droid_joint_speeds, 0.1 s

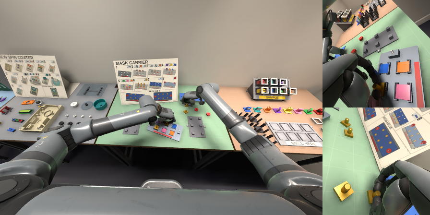R joints 32 32 -28 79 63 -62 -34, 644 -172 8, 0 1 -100, 57 82 1, 0, tips 17 34 107, 25 56 109, 6 45 64, -13 42 57. L joints 38 40 -62 110 55 -52 -6, 477 -25 23, 0 0 -100, -28 96 0, 4, tips 17 -31 107, 25 -59 109, 6 -45 63, -14 -42 56. Torso joints 719. Base. Camera 126 2 617, 62 2 -78, 3 -100 0

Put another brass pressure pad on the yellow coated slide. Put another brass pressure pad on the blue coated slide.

[0.00, 0.00, 0.00, 0.00, 0.00, 0.00, 0.00, 1.00, 0.000, 0.000, 0.000, 0.000, 0.000, 0.000, 0.000, 0.000, 0.000, 0.000, 0.000, 0.000, 0.00, 0.00, 0.00, 0.00, 0.00, 0.00, 0.00, 0.90, 0.000, 0.000, 0.000, 0.000, -0.014, 0.000, 0.000, 0.010, 0.036, -0.001, 0.005, 0.025, 0.000, 0.000, 0.000, 0.00]
